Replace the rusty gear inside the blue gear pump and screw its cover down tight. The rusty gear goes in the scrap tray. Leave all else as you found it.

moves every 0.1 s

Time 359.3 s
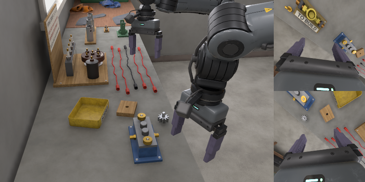C530 R508597482500599485413507549094e586561530 L532608369489599501439492579094e606515347

hold
B503496496
B510486486
B519472474
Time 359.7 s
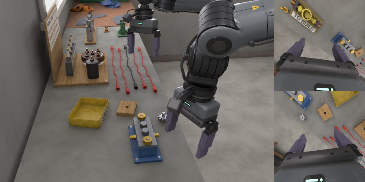C530 R505598488499599485415507552094e585561532 L526608374489599502442492581094e602515349

B526462464
B529458460
B527461462
B521469470
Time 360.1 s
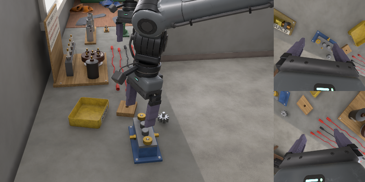C530 R491597519497599485421507561094e577561553 L499608404489599503451492587094e573515369

B513481482
hold
hold
hold
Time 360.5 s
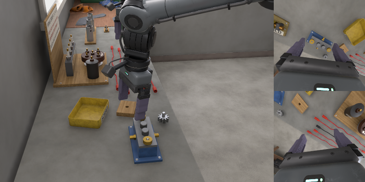C530 R490597523497599485422507563094e575561558 L496608408489599503453492588094e565515375

hold
hold
hold
hold
R500504500e500504500 L500504500e500504500
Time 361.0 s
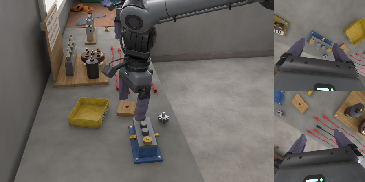C530 R490597524497599485422507563094e575561558 L496608408489599503453492588094e565515374

R500511500e500511500 L500511500e500511500
R501519500e500518500 L501519500e500518500
R500524500e501521499 L500524500e500522501
R500525500e501521499 L500525500e500523501
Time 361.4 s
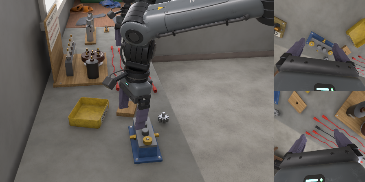C530 R490607524497599485422507563094e575568558 L496617408489599503453492588094e565522375

R500522500e501520500 L500522500e500521500
R500516500e499520501 L500516500e500518499
R500508500e498514501 L500507500e500512499
L499501500e500504499
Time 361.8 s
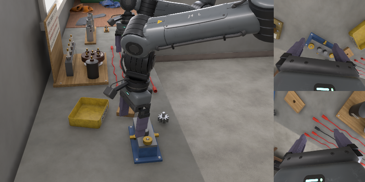C530 R490612524497599485422507563094e575576558 L496622408489599503453492588094e565530374

hold
R500500500
hold
L500501500500500500460
L502504500499501501460
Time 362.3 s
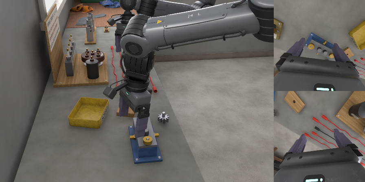C530 R490612524497599485422507563094e575576558 L496623408489599503453492588094e565530374

L505509500498502501460
L510515499496505503500
L514518499493508505500
L518516499492509505460
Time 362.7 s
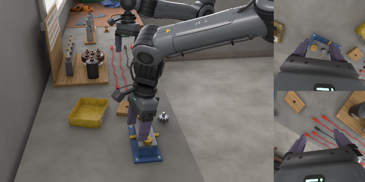C530 R490612524497599485422507563094e575576558 L501629408484599496462497592064e569530374

L517512499492509505473
L513506499494507504500
L509502500496505502500
L504500499
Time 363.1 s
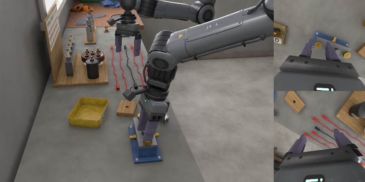C530 R490612524497599485422507563094e575576558 L506632407479597490471504596044e573529372

hold
hold
hold
hold
Le508509502
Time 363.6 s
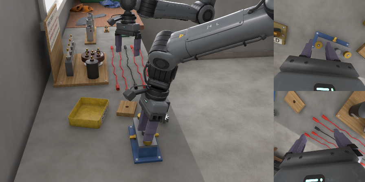C530 R490612524497599485422507563094e575576558 L506631407479597490471503596044e573529372

L499500501e514517505
L501501501500500500500e516519506
Le516520508
Le517522510
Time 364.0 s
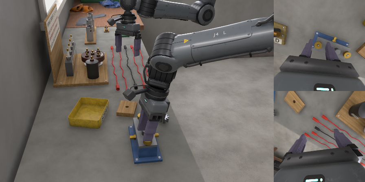C530 R490612524497599485422507563094e575576558 L506632407479597490471503596044e579537374

Le517523512
Le518525515
Le518527518
Le517528521
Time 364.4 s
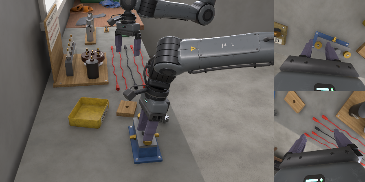C530 R490612524497599485422507563094e575576558 L506631407479597490471503596044e587548381

Le516529524
Le515528527
Le513528531
Le512527533
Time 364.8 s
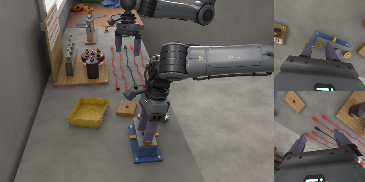C530 R490612524497599485422507563094e575576558 L506632407479597490471503596044e594560393

Le509525535
Le507523537
Le506521538
Le504519538
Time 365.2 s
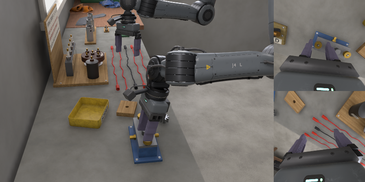C530 R490612524497599485422507563094e575576558 L506632407479597490471503596044e597570409

Le503516537
Le502513536
Le502511533
Le502507525
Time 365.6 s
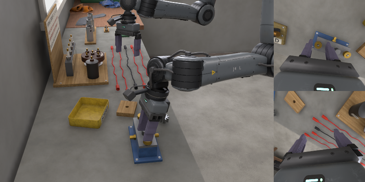C530 R490612524497599485422507563094e575576558 L506632408479597490471503596044e597577425

hold
hold
hold
hold
L500500500500500500492
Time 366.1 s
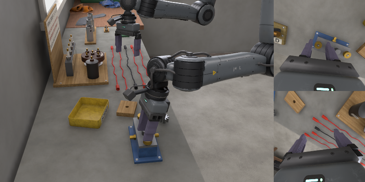C530 R490612524497599485422507563094e575576558 L506632407479597490471503596044e598577428

L502501499502500496500
L503503498503499492500e468507537
L503505501505499490500
L505507502506499488500
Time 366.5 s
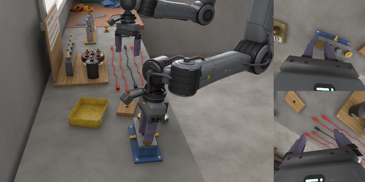C530 R490612524497599485422507563094e575576558 L507633407488599495470502595036e586579441

L504509502505500489500e472498522
L503510501503500492500
L504511500
L501510500500500499500
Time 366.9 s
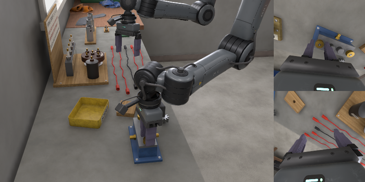C530 R490612524497599485422507563094e575576558 L509637407500600500470500595036e579578445

L501507500
hold
hold
L500500500500500500483
hold
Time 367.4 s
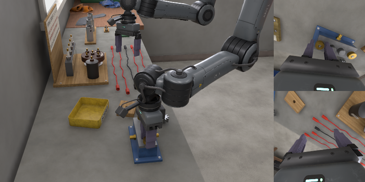C530 R490612524497599485422507563094e575576558 L509639407500600500470500595036e580579443

hold
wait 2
L500500499
hold
hold
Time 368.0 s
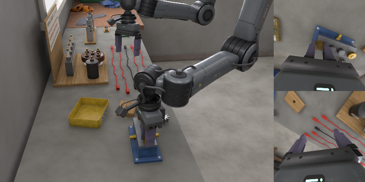C530 R490612524497599485422507563094e575576558 L509639408500600500470500595028e580579443

L500500499500487500500
L500500499500474500500
L500500499500461500500
L500500499500450500500
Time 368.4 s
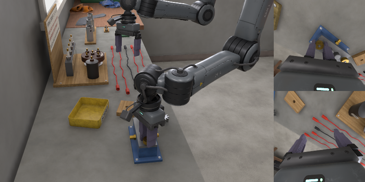C530 R490612524497599485422507563094e575576558 L509639408500600500438500579028e582579444

L500500500500446500500
L500500500500446500500
L500500500500446500500
L500500500500445500500
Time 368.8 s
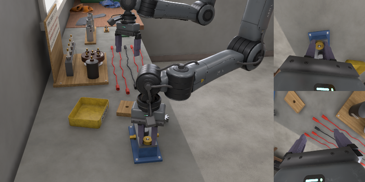C530 R490612524497599485422507563094e575576558 L509639408500600500402500518028e587579446

L500500500500445500500
L500500500500446500500
L500500500500446500500
L500500500500446500500
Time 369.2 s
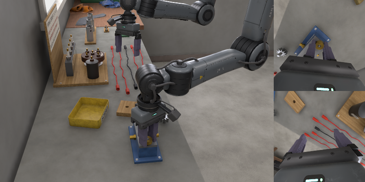C530 R490612524497599485422507563094e575576558 L509639408500600500428500430028e590580447

L500500500500446500500
L500500500500446500500
L500500500500446500500
L500500500500445500500
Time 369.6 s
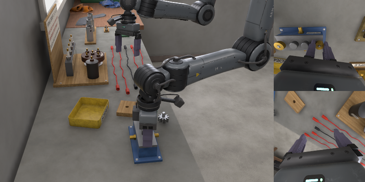C530 R490612524497599485422507563094e575576558 L509639408500600500503500400028e591580446

L500500500500445500500
L500500500500446500500
L500500500500446500500
L500500500500446500500
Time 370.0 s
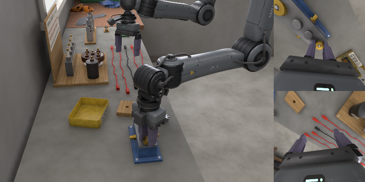C530 R490612524497599485422507563094e575576558 L509639408500600500577500436028e590580444

L500500500500446500500
L500500500500445500500
L500500500500445500500e488499494
L500500500500446500500
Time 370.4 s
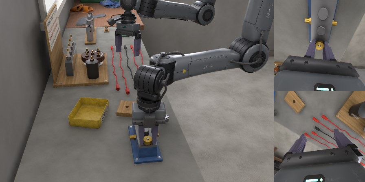C530 R490612524497599485422507563094e575576558 L509639408500600500599500514028e586579442

L500500500500446500500
L500500500500446500500
L500500500500446500500e494500498
L500500500500446500500e499500500
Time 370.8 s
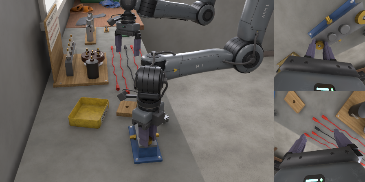C530 R490612524497599485422507563094e575576558 L509639408500600500556500583028e582579440

L500500500500446500500e501500501
L500500500500445500500e500500500
L500500500500445500500e500500500
L500500500500449500510e501501500
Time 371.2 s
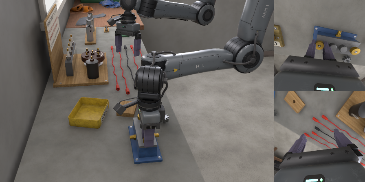C530 R490612524497599485422507563094e575576558 L509639408500600500476500597028e582579440

L500500500500465500507
L500500500500483500500
hold
L500500500500499500500
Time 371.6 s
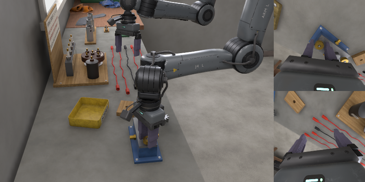C530 R490612524497599485422507563094e575576558 L509639408500600500445500584038e581579440

hold
hold
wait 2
L500500499500512500500
L500500499500526500500
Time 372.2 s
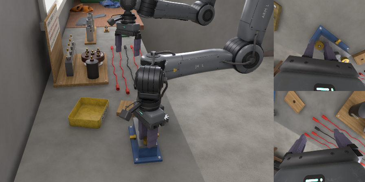C530 R490612524497599485422507563094e575576558 L509639408500600500447500585035e582579440

L500500500500540500500
L500500501500550500500
L500500500500553500500
L500500500500554500500
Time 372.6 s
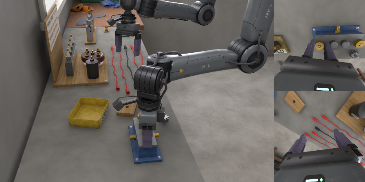C530 R490612524497599485422507563094e575576558 L509639407501600500520500598035e586579441

L500500500500554501500
L500500500500554501500
L500500500500554500500
L500500499500554500500
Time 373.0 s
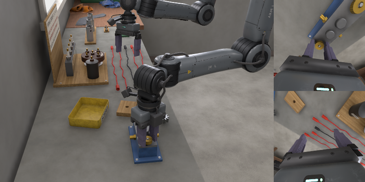C530 R490612524497599485422507563094e575576558 L508639407500600500586500551035e589580444

L500500500500554500500
L500500501500554500500
L500500500500555500500
L500500500500555500500
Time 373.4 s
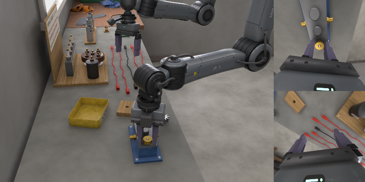C530 R490612524497599485422507563094e575576558 L509639407500600500598500481035e591580446

L500500500500554500500
L500500500500554500500
L500500500500554500500
L500500500500554499500
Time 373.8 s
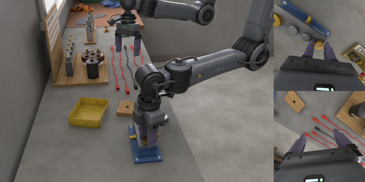C530 R490612524497599485422507563094e575576558 L509639407500600500542500409035e590580447

L500500500500554499500
L500500499500554500500
L500500500500554500500
L500500500500554500500e487499497
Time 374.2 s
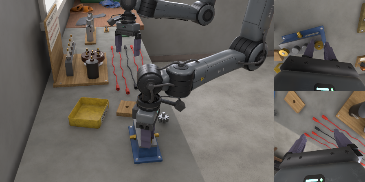C530 R490612524497599485422507563094e575576558 L509639407500600499461499408035e588580446

L500500500500554500500
L499500500500555499500
L500500501500555499500
L500500500501554500500
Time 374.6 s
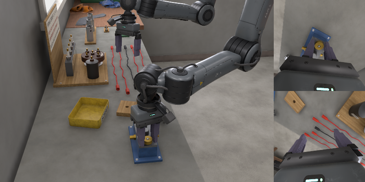C530 R490612524497599485422507563094e575576558 L508639408500600499405500468035e582579444

L500500499501553500500e494499498
L500500500500554500500e499499499
L500500501500555500500e500500500
L500500500500555500500e501501500
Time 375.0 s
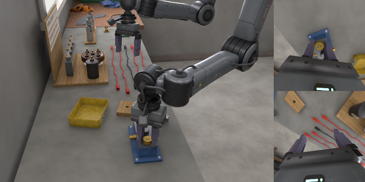C530 R490612524497599485422507563094e575576558 L509639407500600500413500549035e580579443

L500500500500554500500e501500500
L500500500500551500487e500500500
L500500500500535500500
L500500500500517500500
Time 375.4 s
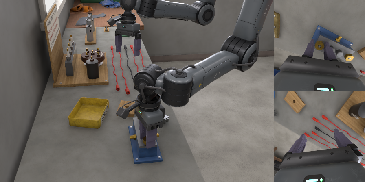C530 R490612524497599485422507563094e575576558 L509639407500600500465500594035e580579443

L500500500500506500500
hold
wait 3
L500500499500500500490
L500500499500498500500
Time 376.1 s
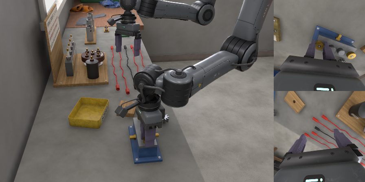C530 R490612524497599485422507563094e575576558 L508639408500600500470500595028e580578443

L500500500500488500500
L500500500500475500500
L500500500500461500500
L500500500500451500500
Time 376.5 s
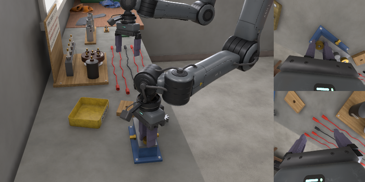C530 R490612524497599485422507563094e575576558 L508639407500600500438500578028e582579444

L500500500500446500500
L500500500500446500500
L500500500500446500500
L500500500500445500500
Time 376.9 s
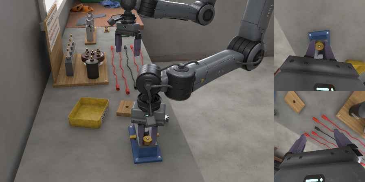C530 R490612524497599485422507563094e575576558 L509639407500600500400500507028e586579446

L500500500500446500500
L500500500500446500500
L499500500500445500500
L499500500500445500500
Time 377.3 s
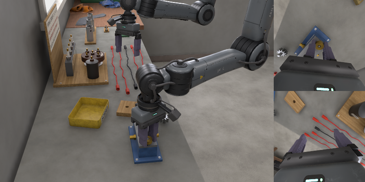C530 R490612524497599485422507563094e575576558 L509639407500600500428500430028e590579447

L499500500500446500500
L499500500500446500500
L499500500500446500500
L499500500500446500500
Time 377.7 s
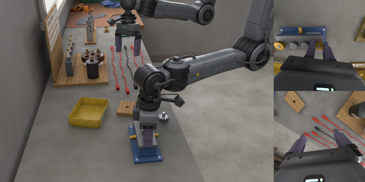C530 R490612524497599485422507563094e575576558 L509639408500600500503500400028e591580446

L499500499500445500500
L499500499500445500500
L499500499500446500500
L499500499500446500500
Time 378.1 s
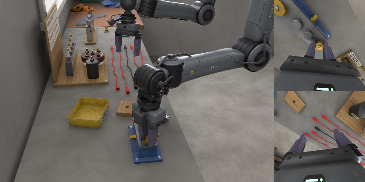C530 R490612524497599485422507563094e575576558 L509638408500600500577500436028e590579444

L499500499500446500500
L499500499500446500500e490500493
L499500499500445500500
L499500499500445500500
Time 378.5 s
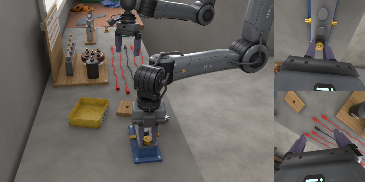C530 R490612524497599485422507563094e575576558 L509638408500600500599500514028e586579442

L500500499500446500500
L500500499499446500500
L500500499499446500500e492498497
L500500499500446500500e498499500
